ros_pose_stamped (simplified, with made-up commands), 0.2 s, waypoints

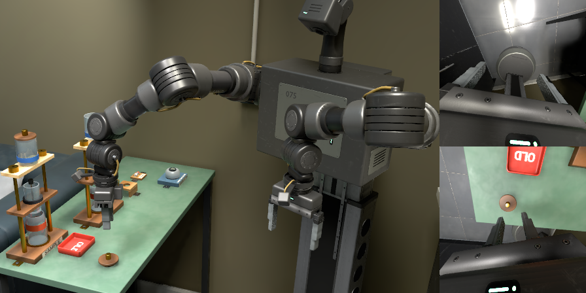R 545 -373 131, 0 0 -100, -71 -70 0, 36. L 365 130 234, 0 0 -100, 0 -100 0, 110. Base. Camera 1233 664 853, -69 -62 -37, -68 73 3
right_pose: {position: {x: 0.5445, y: -0.3728, z: 0.1306}, orientation: {x: 0.923, y: -0.386, z: 0.000, w: 0.001}}
right_gripper: {position: 0.0364}
left_pose: {position: {x: 0.3645, y: 0.1300, z: 0.2339}, orientation: {x: 1.000, y: 0.001, z: 0.000, w: 0.000}}
left_gripper: {position: 0.1100}
base: {forward: 0.0000, left: 0.0000, turn_left: 0.000}

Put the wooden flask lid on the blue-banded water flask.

right_pose: {position: {x: 0.5560, y: -0.3653, z: 0.0904}, orientation: {x: 0.923, y: -0.384, z: 0.003, w: 0.001}}
left_pose: {position: {x: 0.3645, y: 0.1297, z: 0.2340}, orientation: {x: 1.000, y: 0.001, z: 0.000, w: 0.000}}
